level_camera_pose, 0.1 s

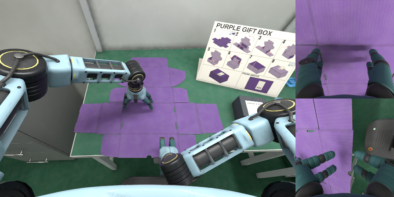R 73 619 130, 0 92 39, 0 39 -92, 37, tips 19 -27 111, 19 26 111, -19 27 111, -19 -27 111. L -48 606 359, 1 100 0, 100 -1 -1, 112, tips 18 66 131, 19 -66 131, -19 -66 131, -19 66 131. Base. Head 0 57. Camera 641, 0 84 54, 100 0 0
R518655283500592539500539408037t500500500i500500500m500500500r500500500 L488651340501600500600499499112t500500500i500500500m500500500r500500500 B500500500 E500500

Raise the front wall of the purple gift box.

R519657282500592539500539408037 L489655339501600500600499500112t501501500
